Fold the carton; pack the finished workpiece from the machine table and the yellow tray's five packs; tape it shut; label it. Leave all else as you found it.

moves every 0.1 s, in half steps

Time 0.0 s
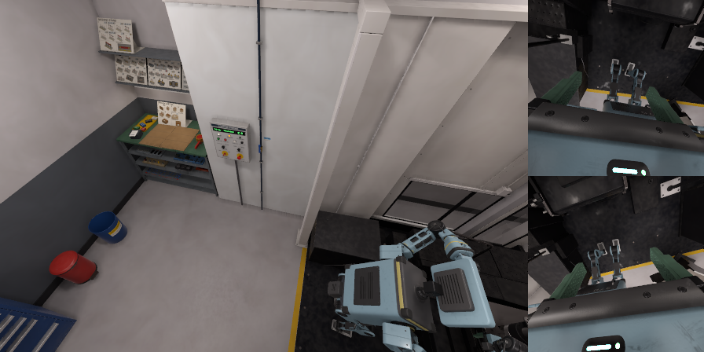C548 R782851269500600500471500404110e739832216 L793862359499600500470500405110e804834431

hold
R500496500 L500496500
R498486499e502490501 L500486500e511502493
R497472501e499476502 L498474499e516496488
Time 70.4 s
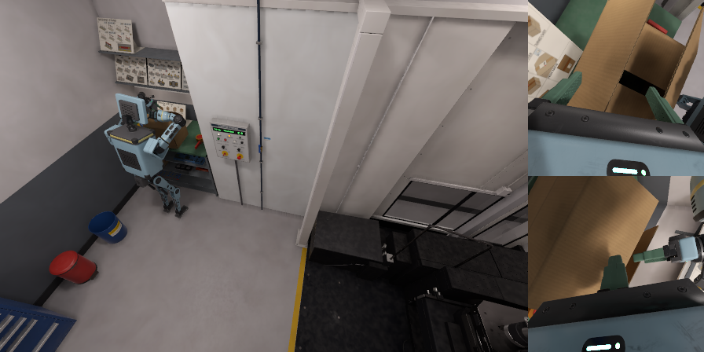C548 R197830757463562570443426535000e291797697 L192831798553585503506500400110e110833767

R581506463496498480540
R598506456495496477540
R600510457493496475540e555496434
R597514460492496474534e551498432
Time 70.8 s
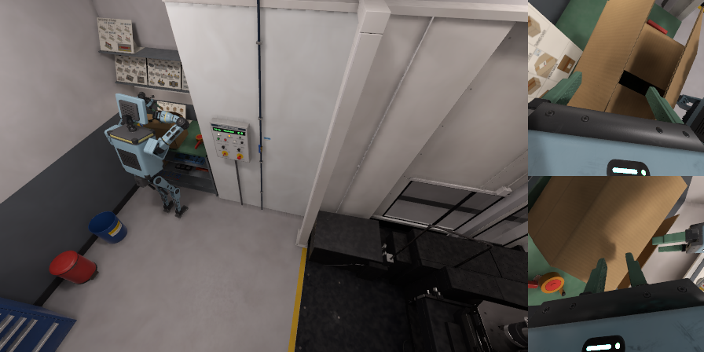C548 R216831749473569567431438536040e303796685 L192831797553585503506500400110e110833767

R598520464491496476500
R598526469489496475500
R600534476487496475500
R596542483486494477500
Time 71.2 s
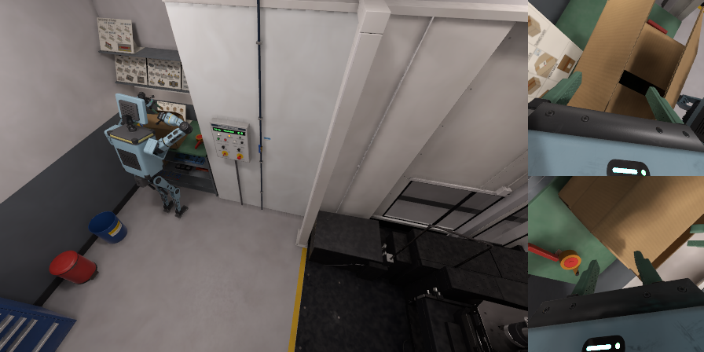C548 R234836742482577561421452538060e313801672 L192831798553585503506500400110e110833767

R592550488486494479500e532528453
R589556497486494479500
R585560504487492481500
R579568511486492485500
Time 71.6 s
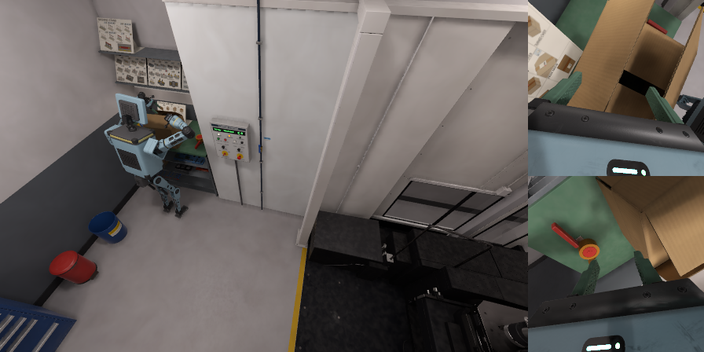C548 R256849741493586551412471537060e319808663 L192831797553585503506500400110e110833767

R577572516486494485500
R571574521486494485500
R566576523485492487500e504524508
R563578527485492489500e500520515
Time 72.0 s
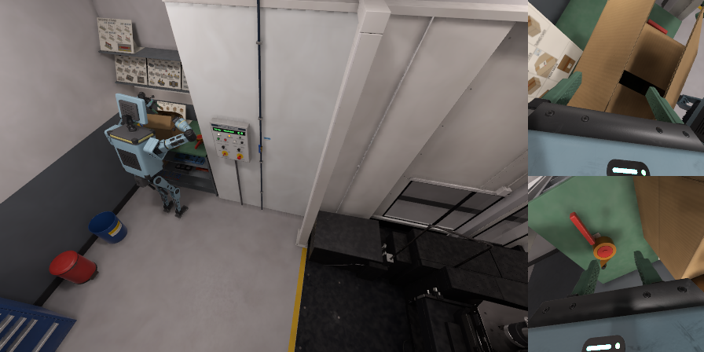C548 R272865745499591541407484534060e321815663 L192831798553585503506500400110e110833767

R560580530486492491500
R557580531488492492500
R555582532486492491500
R554580534485492493500
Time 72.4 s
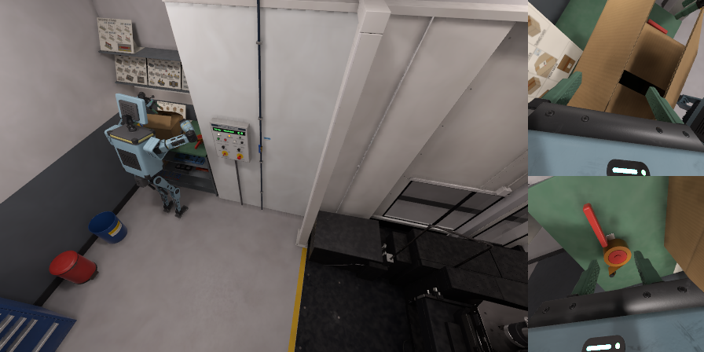C548 R283880750502595532405492530060e321821668 L192831798553585503506500400110e110833767

R552582536487492494500
R552582536487492496500e485528539
R547574532489494496500e483524541
R529546520495496496500
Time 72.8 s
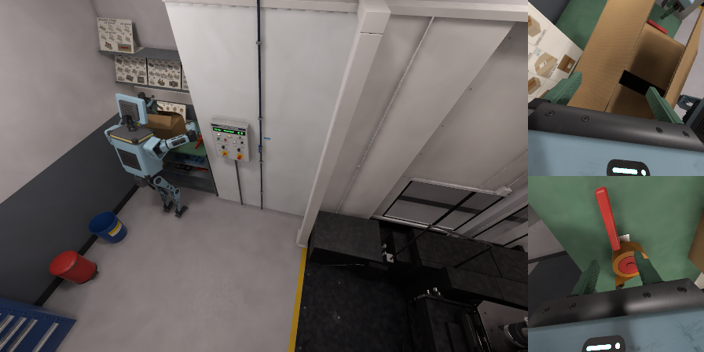C548 R294898758504598522403499524060e317827676 L192831798553585503506500400110e110833767

hold
hold
R500498500500500500500
hold
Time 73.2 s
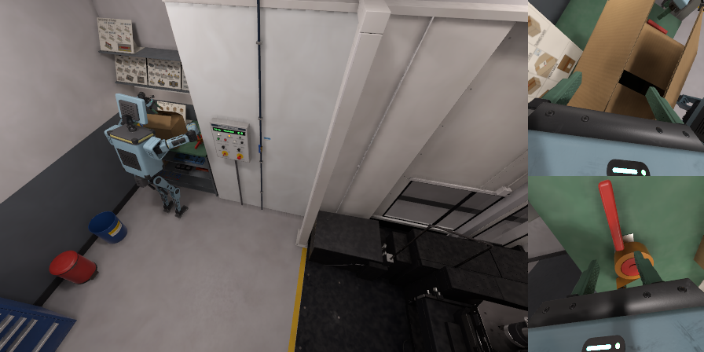C548 R297901759505598520403500523060e317828677 L192831797553585503506500400110e110833767

hold
R497520501
R496540499
R494550498
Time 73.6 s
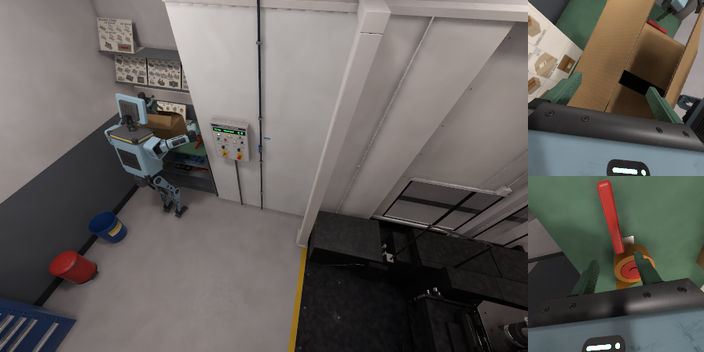C548 R296906759505598520403500523060e317830678 L192831798553585503506500400110e110833767

R496548501
R496548501
R496546499
R497544501
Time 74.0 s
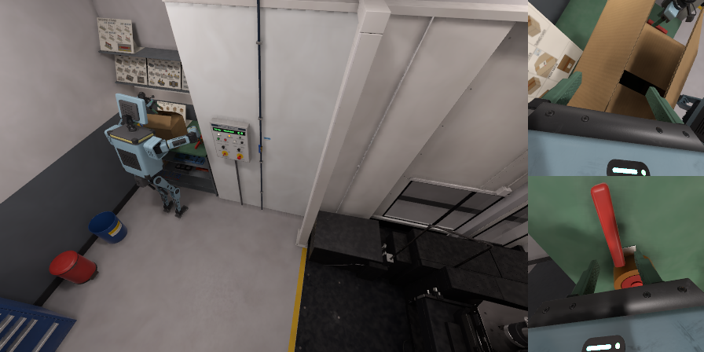C548 R295915759505598520403500523060e316835680 L192831798553585503506500400110e110833767

R497540501e493514510
R497538503e493512510
R501534503
R501534503
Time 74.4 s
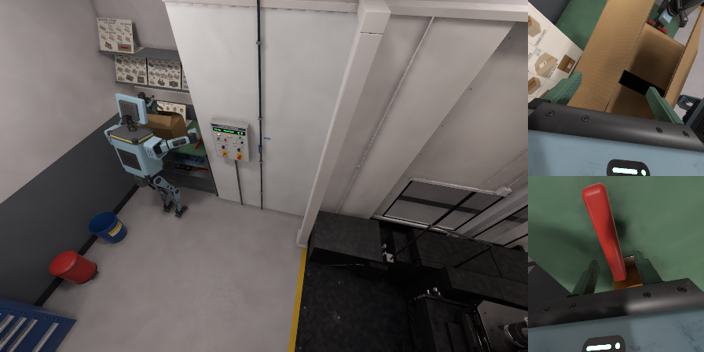C548 R295925760505598520403500523060e314839682 L192831798553585503506500400110e110833767

R501528504
R499518502
R500506500
hold
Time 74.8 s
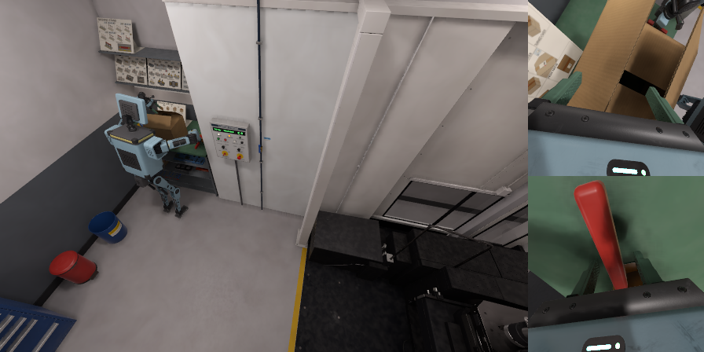C548 R295928760505598520403500523060e313841683 L192831798553585503506500400110e110833767

R500500500500500500460
R500500500500500500460
R500500500500500500460
R500500500500500500462
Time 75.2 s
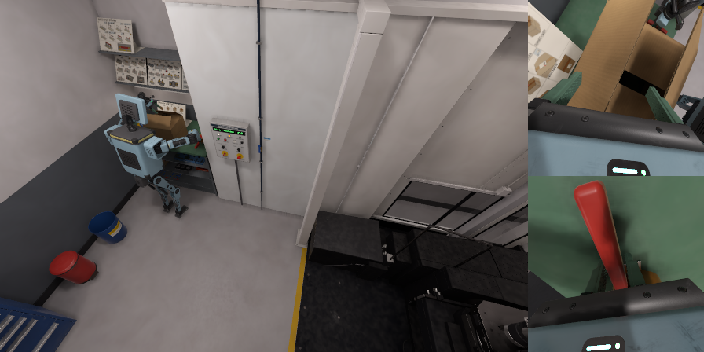C548 R295928760505598520403500523023e313841683 L192831798553585503506500400110e110833767

hold
hold
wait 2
R500468500
R500436500
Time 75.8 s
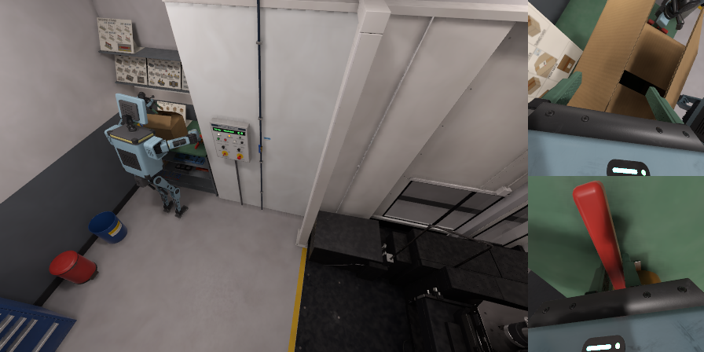C548 R295927760505598519403501523022e314840683 L192831798553585503506500400110e110833767

R501414504
R499414502e511456487
R498416499e509458486
R497424501e506464487
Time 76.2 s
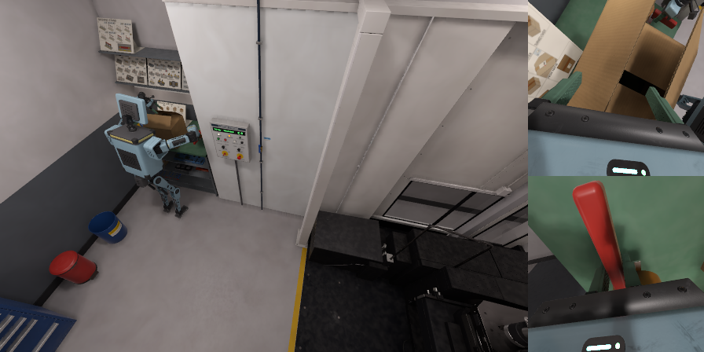C548 R295909760505598519403501523022e316832680 L192831798553585503506500400110e110833767

R499452502
hold
hold
hold
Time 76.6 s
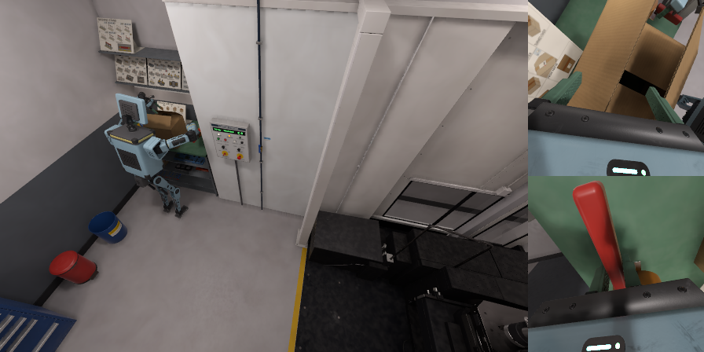C548 R295904760505598519403500523022e316829679 L192831798553585503506500400110e110833767

hold
R500496500504500499500
R492480491507508504500 L501496498
R480450477510522509500 L504488495498500499500
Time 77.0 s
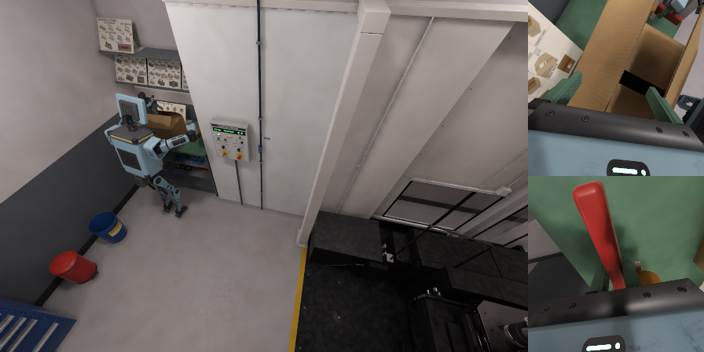C548 R295902759504598520403499525022e317829678 L192831798553585503506500400110e110833767

R470424463511530512500 L509480490
R466418455510532514500 L513478487499502497500
R465420453510532514500e518470449 L513480487497502497500
R467420454510534514500e513468452 L514482488496502499500
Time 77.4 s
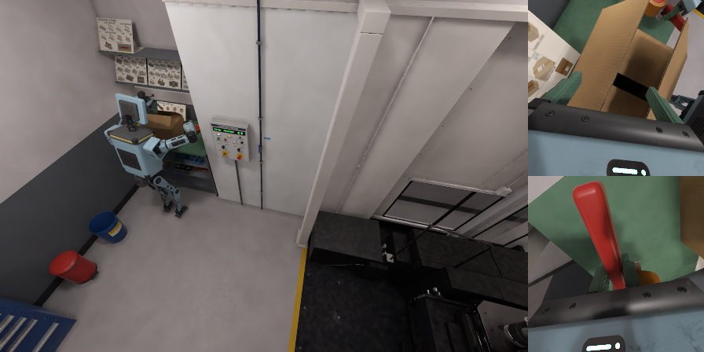C548 R288886751501596527412488547022e321823668 L195826795554584501505498400110e112830767

R467416452510534516500e512472451 L515482486496502499500
R466414449510532516500e510474451 L516478484
R467416445510532516500e507476452 L518482485496502499500
R467414445512532516500 L517480487497504497500
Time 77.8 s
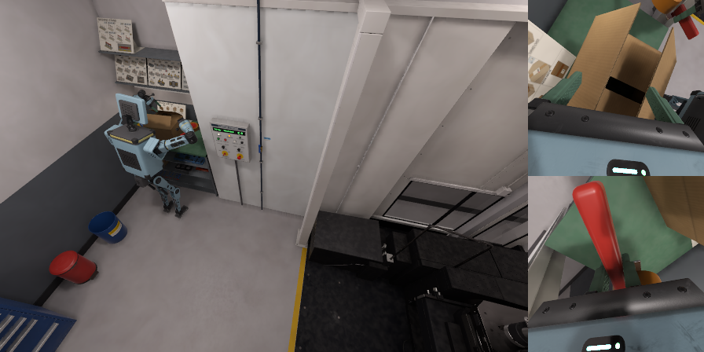C548 R281868740498594533429476566022e323817657 L198822792555584499504496400110e116828768

R469414446512532516500 L517482487
R469416446509532518500 L516482484498504499500
R471414447509532518500 L516480484498504499500
R473414447510530516500 L517480487499504497500
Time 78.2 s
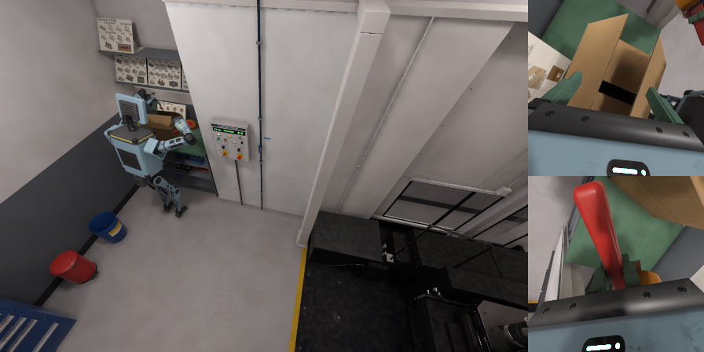C548 R274850728496591541452462579022e324813647 L202818789556583496501494400110e120826768

R475416446510530516500 L519482487
R477418446511530518500e494478460 L519484487498504499500
R481418448511530518500e494478460 L521484488498504499500
R487420450511530518500e494482467 L521484488501504498500
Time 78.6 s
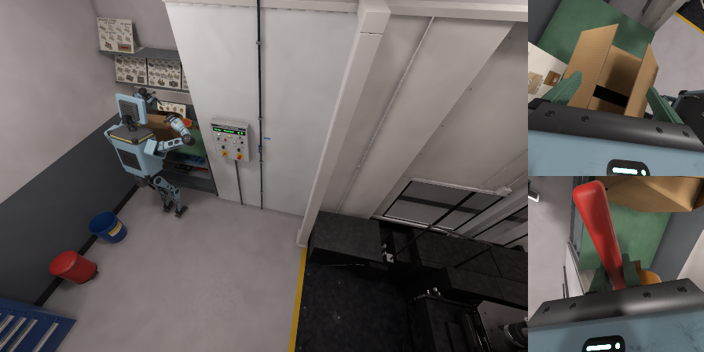C548 R270835718494588547474453584022e324809638 L205815787556583493498493400110e124823768

R490424453509530518500e493486468 L523486488
R494426454509528518500e493488468 L522486490501504498500
R497426457511528518500e494490473 L524486491
R503432459510528520500e493494475 L524492491500504500500
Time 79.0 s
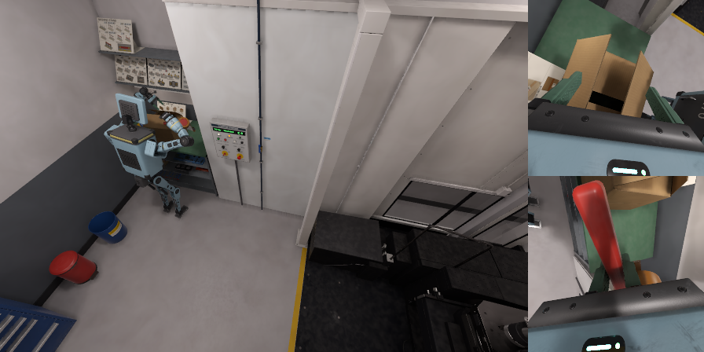C548 R268817707494583555505445583022e323807631 L211812784557582492495493400110e128821768

R508430463511528518500e496494473 L524480491
R512436464511528518500e497498484 L525490493500504500500
R517440468510528520500 L525492493
R522442471512528521500 L525488493501504498500
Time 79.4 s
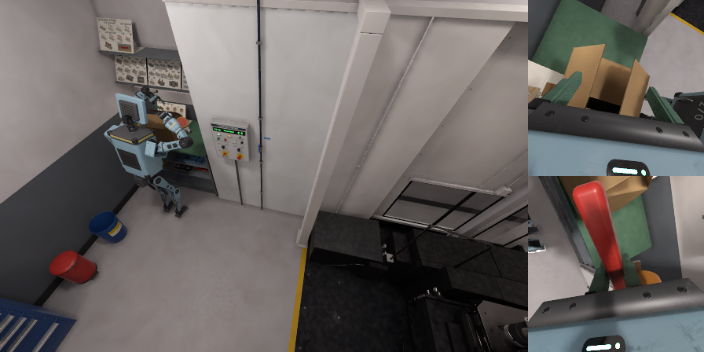C548 R270805700494578562528441576022e322807627 L216809783557582491493494400110e133818767

R528446473513528519500e498504487 L525492493
R529448474513528519500e500506494 L525492493502502501500
R532452479512528521500e497502491 L525490493502504501500
R536456480512528521500 L527490494
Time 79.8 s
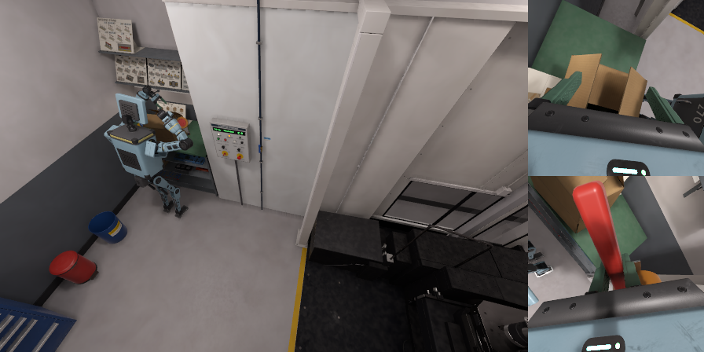C548 R277792694497570571556443560022e322809623 L222807781556582490490495401110e139815766

R540460481513528519500 L527494496501502498500
R541462484513526519500e499506496 L525492493503504499500
R531470487510520514500 L520494496
R516486495504510506500
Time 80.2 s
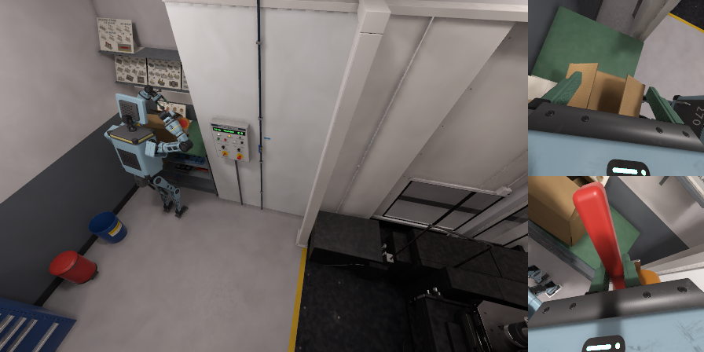C548 R285785691500564576573448544022e322811621 L227805780557582489488496401110e143813764

hold
hold
hold
hold
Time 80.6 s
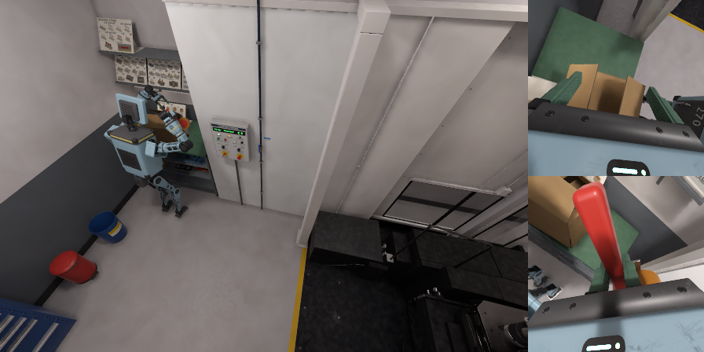C548 R286785691501564577575448541022e322811621 L227805780557582489488496401110e144813764

R499498497499500497500
B499504503
B498510509
B496518515
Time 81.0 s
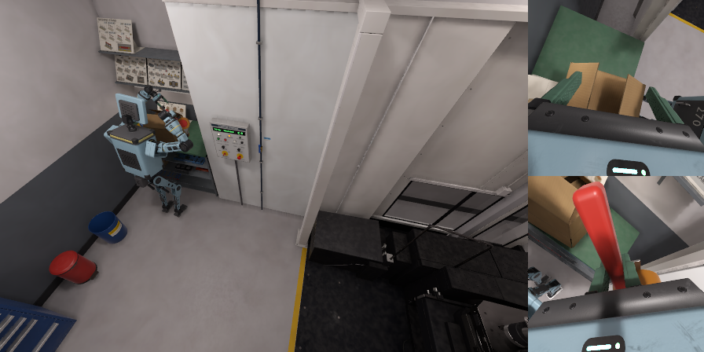C548 R284785692500564577575449542022e321811623 L225805780557582490489496401110e141813764

R493496502499500496500 B495524520
R493496502 B494529525
B493532528
B493533528
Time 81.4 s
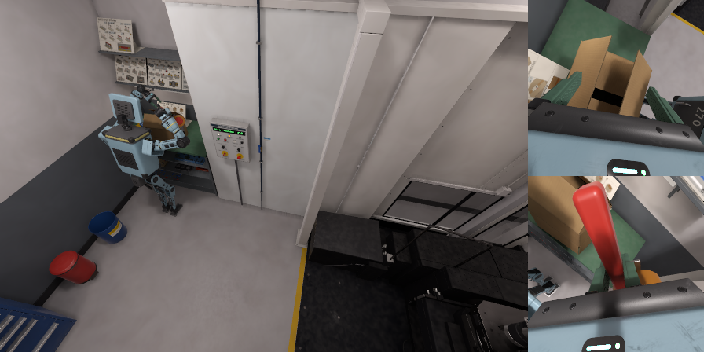C548 R271785700496564577571448547022e311811635 L207805785557582494495496400110e121813763

B493532527
B494530526
B494526523
B495521519
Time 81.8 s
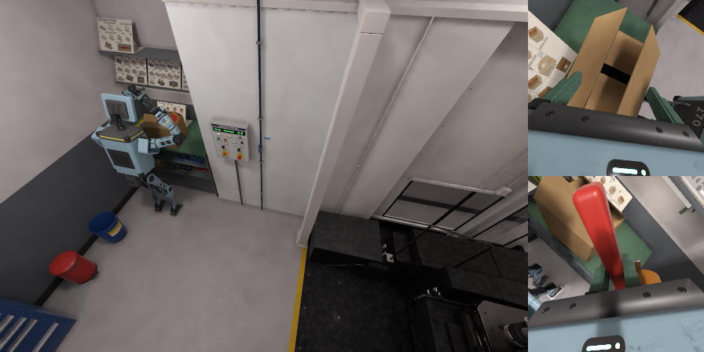C548 R251784710490564576567448553022e299811647 L180805789558582499504496400110e100813760

B497515513
R505500497 B499508507
B499504503
B498506504
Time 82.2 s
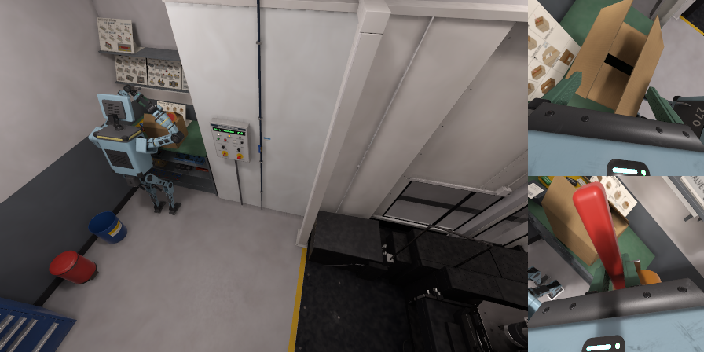C548 R246785712488564576565448555022e295811651 L172805789558582500506496400110e092813758

B497514508
B496522513
B495528517
B493531519
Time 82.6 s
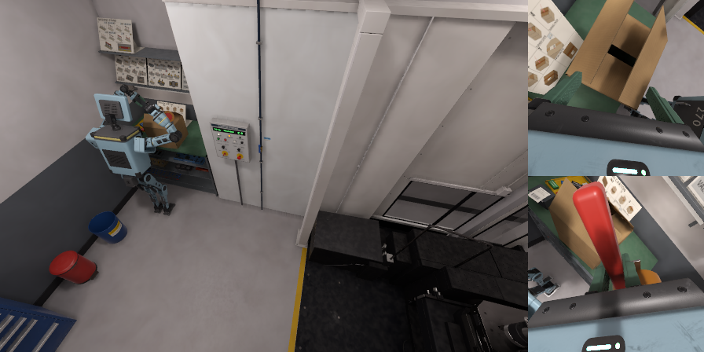C548 R236785715485564575564448557022e286811656 L159805790558582502510496401110e081813756

B493533520
B493533520
B493531520
B494527518
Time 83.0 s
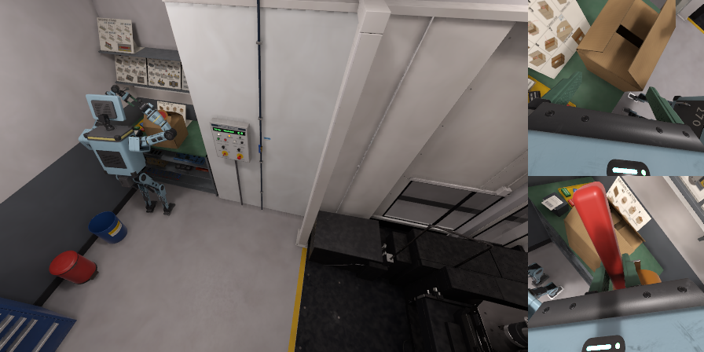C548 R217785720480564574560448561022e272811664 L137805789557582506516496401110e060813751

B495523514
B497516510
B498509505
hold
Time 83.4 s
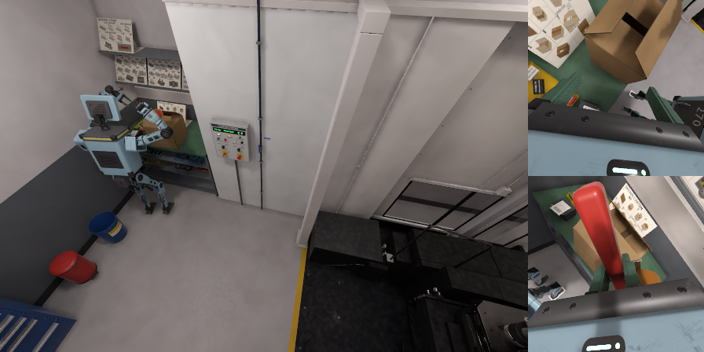C548 R207784722478564574558448563022e264811667 L124805789557581508519496402110e050813748

hold
hold
hold
hold
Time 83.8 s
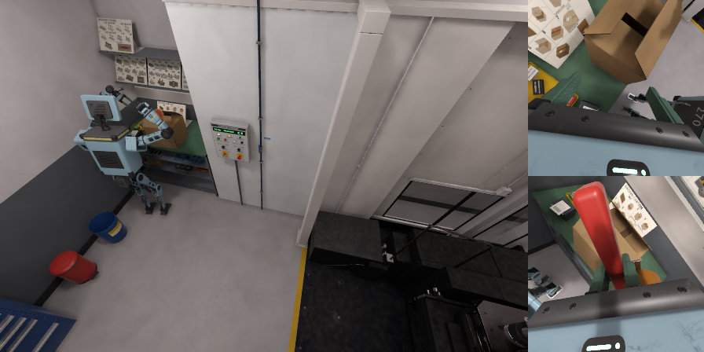C548 R208785722478564574558448563022e264811667 L125805789557582507519496402110e050813748

hold
hold
hold
R520508517494504513500 L513504498500502500500
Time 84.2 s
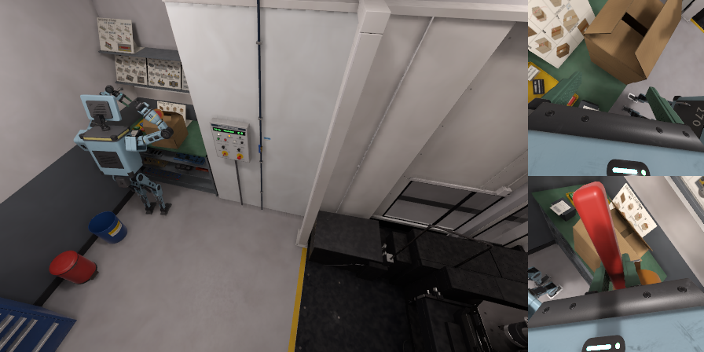C548 R208785722478564574558448563022e264811667 L125805789557582507519496402110e050813748

R538518533489508528500 L527508496500504500500
R548524539488510532500 L535512495501504503500
R551524537488510532500 L535510495
R550522535488512532500 L532508493502504501500
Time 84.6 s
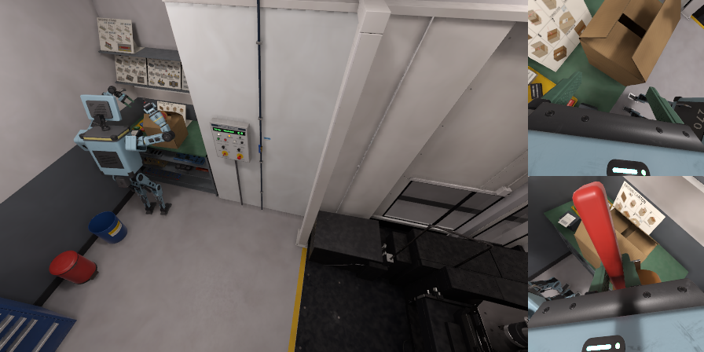C548 R217790730467564569572469562022e266819664 L132807788556582507517496401110e054813748

R549520530488512532500 L528510497
R553518525490514532500 L530512497500504500500
R556518522492516531500 L532512498501502503500
R560518517494518532500 L532510498501502503500
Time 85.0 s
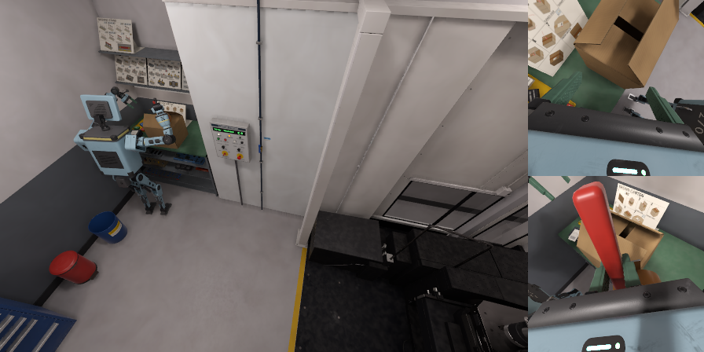C548 R228794736459560568583494556022e267825658 L138810787556583506514497401110e059814748

R561516513497518530500 L532510498502502501500
R564514510497520530500 L530512499502502501500
R565514508497522528500 L530512499
R570514506499524529500 L531512502502502501500
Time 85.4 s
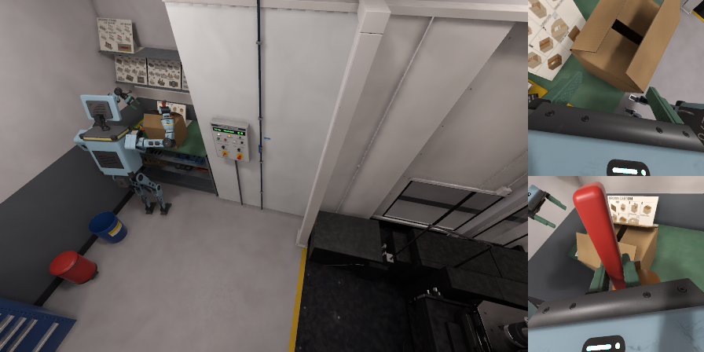C548 R240798738456553572589513545022e267831652 L144812787555583506513498401110e064814748

R572512504501524530500e499528470 L531512502
R575514503503526528500e496528473 L531512502
R576514506504526527500 L531512502
R576518512505528525500 L530514503502500501500
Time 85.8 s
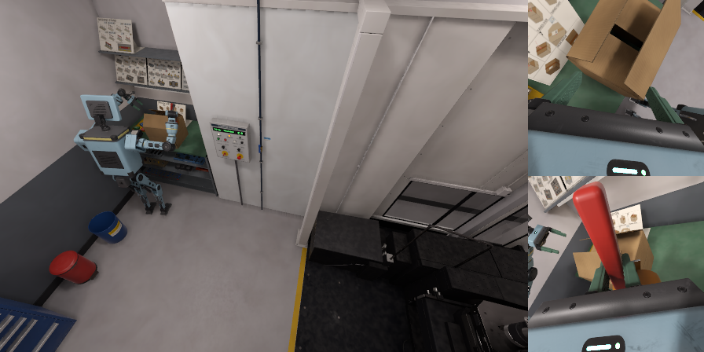C548 R258802740461541582590534526022e266837645 L152815787555583506512499401110e070814748

R574516518507528523500 L531512502
R573520528508530521500 L530514503500498500500
R571524540508530521500 L530514503500496500500
R566526555510530520500 L530512505
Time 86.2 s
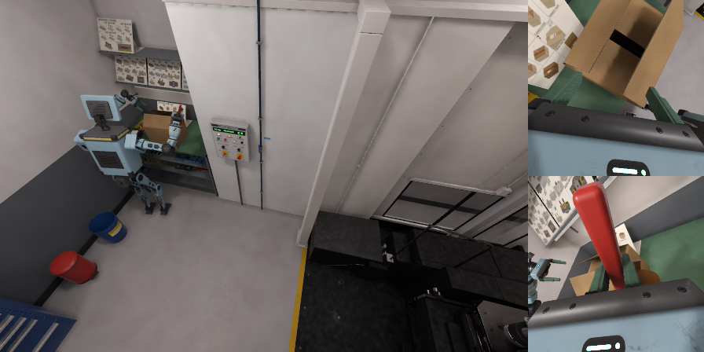C548 R272806745472531591588547511022e265839641 L158818788555583507513499401110e075814747

R562530568512532516500 L530514505501498498500
R556534579510530514500e507494523 L529514507501496498500
R550534587511528512500 L529514507501494498500
R543532594511528510500 L532512506503494499500
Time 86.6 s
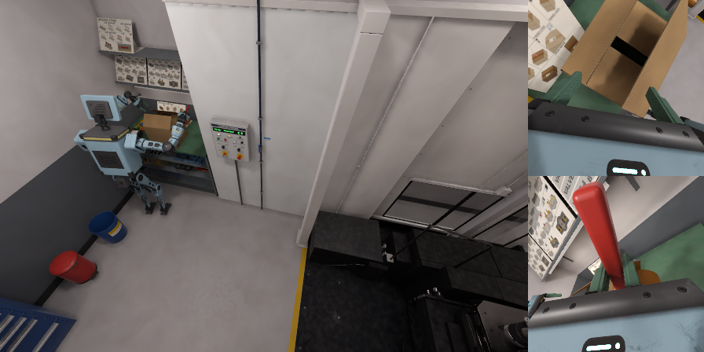C548 R287814763493519598582557495022e266838645 L166821789555583509516499401110e081815745

R535532587510524509500 L527512507503496499500
R518518554504514506500 L516508503501498498500
R504504520501504503500
hold
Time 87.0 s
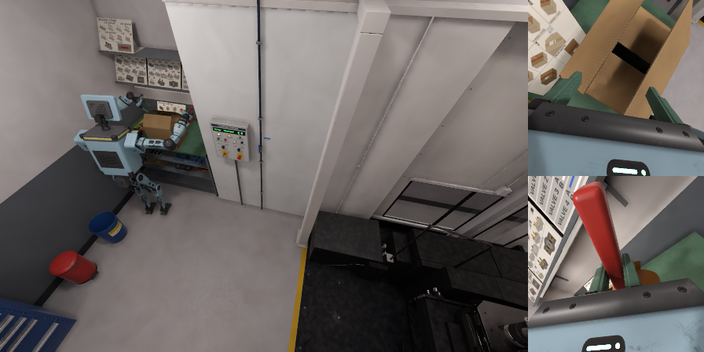C548 R292819775504515599579561487022e267835651 L170823790556582510518500402110e084815745

L499498497
R496498499
R497498501501500503500
L503514499
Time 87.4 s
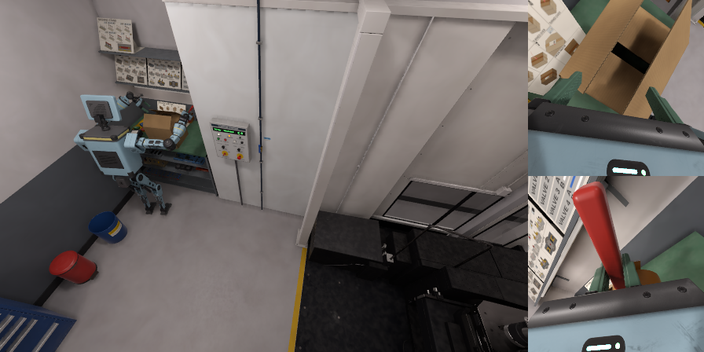C548 R292819775504515599578561488022e267835651 L170823790556582510518500402110e084815745

R498492499499500502500 L508536496e489520507
R498496499497500501500 L510556495
R497504501499500504500 L510562495
R496522501500500506500 L508564496
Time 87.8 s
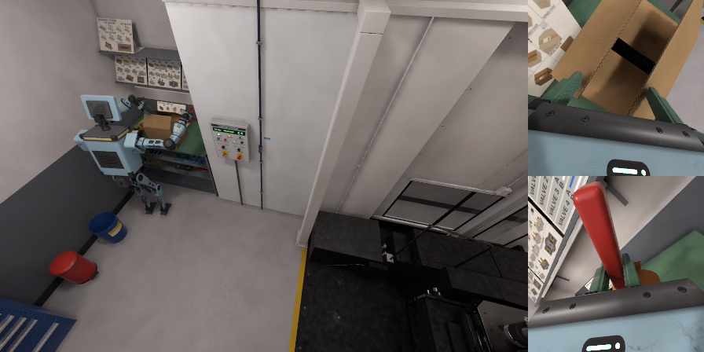C548 R292819775503516599577562487022e267834652 L172833789556582511518500402110e082822746

R496540501501500509500 L505566497
R496550501501500509500 L503566497
R496554501501500509500 L501562496
R494550500501500509500 L499554497
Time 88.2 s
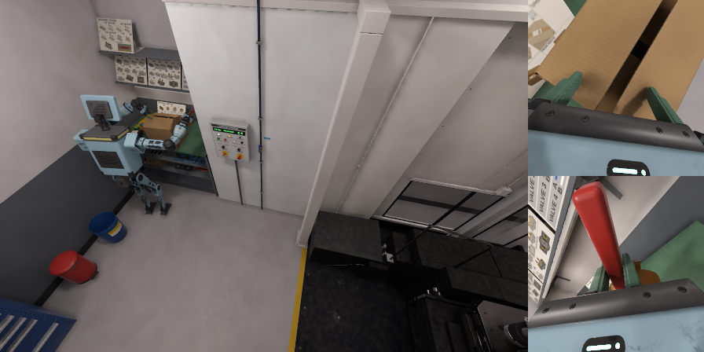C548 R291827775503516599574566487022e267836649 L172844789556582511518500402110e079831748

R494544500501500509500 L499548497
R496538499501500509500 L498542499
R497534501501498509500 L500538500
R497522501 L499530502
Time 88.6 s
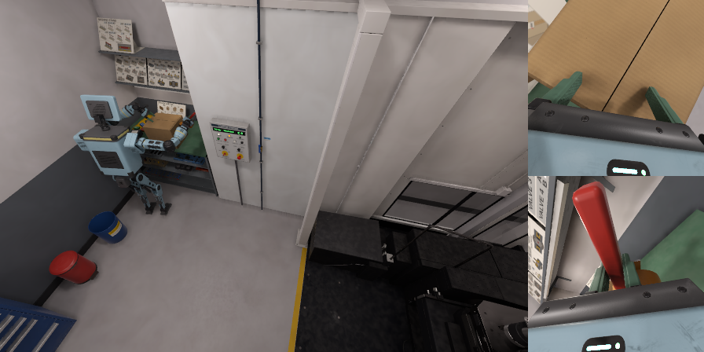C548 R290838775501515599569571489022e267837648 L172854788557582511519500402109e077836748

R500510500
hold
R500498500
hold
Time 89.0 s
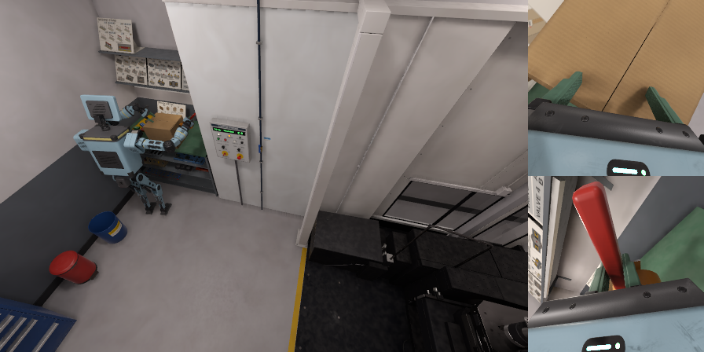C548 R290839775501515599569571489022e267838648 L172854788557581510519499402109e077837748

hold
hold
hold
R499496502
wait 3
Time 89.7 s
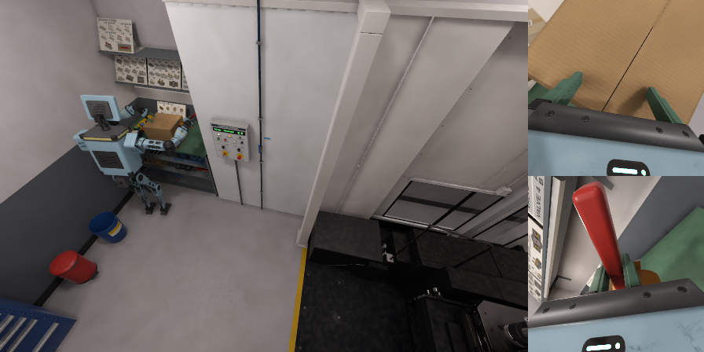C548 R289839775501515599569571489022e267837648 L172854788557581510519499402109e077837748

R490500497501502503500
R482500496
R478502495e500504487
R477502495e497504489
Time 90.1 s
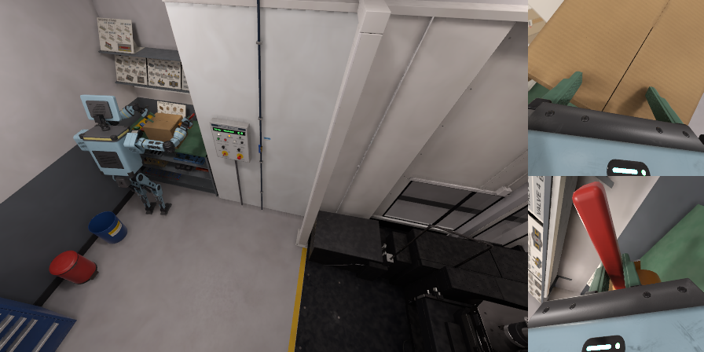C548 R287840775502515599569572488022e266838646 L172854788557581510519499402109e077837748

R478500495500502500500e498500487
R480500496 L500512500501500503500
R487500496
R492502499501500504500
